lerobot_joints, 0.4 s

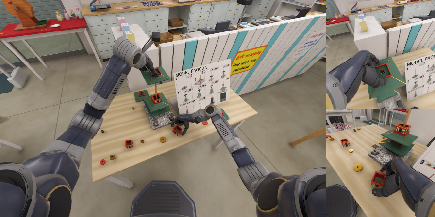R joints 45 33 -65 73 73 -72 -30, 458 -84 27, -36 34 -87, 67 74 0, 42, tips 15 7 125, 15 86 126, 6 43 75, -10 40 66, -22 39 60. L joints 15 63 -43 89 26 -90 72, 622 52 328, 21 -47 -86, -92 -40 0, 28, tips 14 -17 124, 14 -74 125, 6 -45 63, -10 -43 56, -22 -42 51. Torso joints 566. Base. Camera 109 0 680, 61 1 -79, 1 -100 0
{"right_j1.pos": 45.0, "right_j2.pos": 32.6, "right_j3.pos": -64.5, "right_j4.pos": 73.4, "right_j5.pos": 72.9, "right_j6.pos": -72.0, "right_j7.pos": -30.5, "right_grip.pos": 44, "right_thumb_x.pos": 15.3, "right_thumb_y.pos": 7.0, "right_thumb_z.pos": 124.8, "right_index_x.pos": 15.1, "right_index_y.pos": 85.5, "right_index_z.pos": 125.7, "right_middle_x.pos": 6.0, "right_middle_y.pos": 43.3, "right_middle_z.pos": 74.8, "right_ring_x.pos": -9.7, "right_ring_y.pos": 40.5, "right_ring_z.pos": 66.3, "right_little_x.pos": -21.6, "right_little_y.pos": 39.0, "right_little_z.pos": 60.0, "left_j1.pos": 14.7, "left_j2.pos": 62.9, "left_j3.pos": -42.5, "left_j4.pos": 88.5, "left_j5.pos": 25.8, "left_j6.pos": -89.6, "left_j7.pos": 71.7, "left_grip.pos": 29, "left_thumb_x.pos": 14.3, "left_thumb_y.pos": -16.6, "left_thumb_z.pos": 124.1, "left_index_x.pos": 14.3, "left_index_y.pos": -74.1, "left_index_z.pos": 125.1, "left_middle_x.pos": 6.3, "left_middle_y.pos": -44.9, "left_middle_z.pos": 62.9, "left_ring_x.pos": -10.2, "left_ring_y.pos": -42.6, "left_ring_z.pos": 55.9, "left_little_x.pos": -21.8, "left_little_y.pos": -41.6, "left_little_z.pos": 50.8, "t1.pos": 565.9, "forward.pos": 0.0, "left.pos": 0.0, "turn_left.pos": 0.0}

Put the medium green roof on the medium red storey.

{"right_j1.pos": 45.1, "right_j2.pos": 32.6, "right_j3.pos": -64.6, "right_j4.pos": 73.5, "right_j5.pos": 72.8, "right_j6.pos": -72.0, "right_j7.pos": -30.4, "right_grip.pos": 38, "right_thumb_x.pos": 15.4, "right_thumb_y.pos": 9.4, "right_thumb_z.pos": 124.8, "right_index_x.pos": 15.1, "right_index_y.pos": 83.4, "right_index_z.pos": 125.7, "right_middle_x.pos": 6.0, "right_middle_y.pos": 43.3, "right_middle_z.pos": 73.8, "right_ring_x.pos": -9.7, "right_ring_y.pos": 39.5, "right_ring_z.pos": 66.3, "right_little_x.pos": -20.6, "right_little_y.pos": 39.0, "right_little_z.pos": 59.0, "left_j1.pos": 18.0, "left_j2.pos": 51.8, "left_j3.pos": -48.5, "left_j4.pos": 89.2, "left_j5.pos": 19.9, "left_j6.pos": -79.5, "left_j7.pos": 72.2, "left_grip.pos": 14, "left_thumb_x.pos": 15.4, "left_thumb_y.pos": -31.8, "left_thumb_z.pos": 121.4, "left_index_x.pos": 16.2, "left_index_y.pos": -59.3, "left_index_z.pos": 122.2, "left_middle_x.pos": 6.3, "left_middle_y.pos": -44.4, "left_middle_z.pos": 63.1, "left_ring_x.pos": -10.6, "left_ring_y.pos": -42.3, "left_ring_z.pos": 55.7, "left_little_x.pos": -21.3, "left_little_y.pos": -41.6, "left_little_z.pos": 50.6, "t1.pos": 565.7, "forward.pos": 0.3, "left.pos": -0.2, "turn_left.pos": 0.0}
